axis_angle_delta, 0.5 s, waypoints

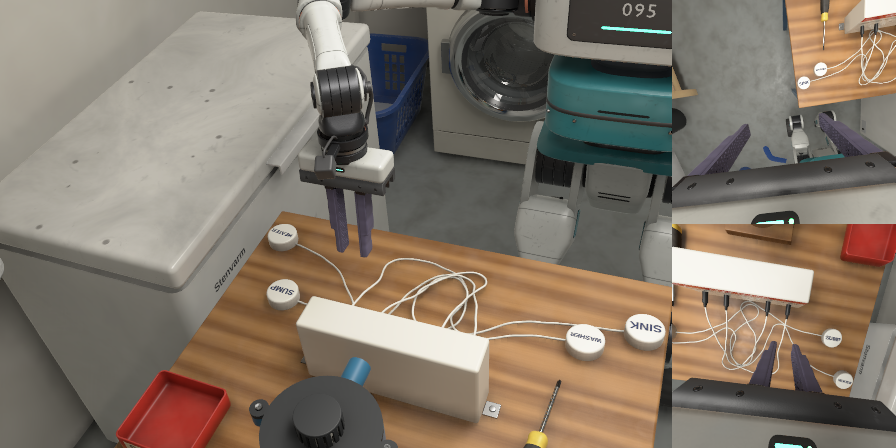R 536 -328 155, 9 0 -100, 1 -100 0, 27. L 395 195 355, 0 0 -100, 0 -100 0, 128. Base. Camera 1218 66 894, -64 -39 -66, -41 90 -14

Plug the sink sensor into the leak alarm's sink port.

right position: -0.2 -0.1 0.2; rotation: 0.39 0.91 0.14 0.4
left position: 0.0 0.1 0.0; rotation: 0.45 -0.89 0.05 0.1
base: 0.0 0.0 0.0
